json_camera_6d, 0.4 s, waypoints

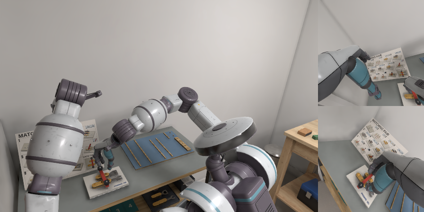R -269 289 1066, -4 92 40, -83 -26 50, 40, tips 22 28 153, 34 88 155, 9 89 155. L -381 70 895, -14 79 60, 70 51 -51, 119, tips 22 14 152, 30 -130 154, 6 -130 154. Base. Camera 884, 3 -92 -40
{"right": {"position": [-0.269, 0.289, 1.066], "rotation": [-0.563, 0.309, -0.767, -0.826, -0.257, 0.502], "gripper": 0.040, "thumb": [0.022, 0.028, 0.153], "index": [0.034, 0.088, 0.155], "middle": [0.009, 0.089, 0.155]}, "left": {"position": [-0.381, 0.070, 0.895], "rotation": [0.703, -0.343, 0.624, 0.697, 0.508, -0.506], "gripper": 0.119, "thumb": [0.022, 0.014, 0.152], "index": [0.030, -0.130, 0.154], "middle": [0.006, -0.130, 0.154]}, "base": [0.000, 0.000, 0.000]}

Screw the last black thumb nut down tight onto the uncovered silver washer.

{"right": {"position": [-0.209, 0.233, 1.101], "rotation": [-0.547, 0.315, -0.775, -0.836, -0.249, 0.489], "gripper": 0.040, "thumb": [0.021, 0.028, 0.153], "index": [0.033, 0.089, 0.154], "middle": [0.009, 0.089, 0.155]}, "left": {"position": [-0.381, 0.070, 0.895], "rotation": [0.698, -0.343, 0.628, 0.702, 0.501, -0.507], "gripper": 0.119, "thumb": [0.022, 0.014, 0.152], "index": [0.030, -0.130, 0.154], "middle": [0.006, -0.130, 0.154]}, "base": [-0.001, 0.000, 0.000]}
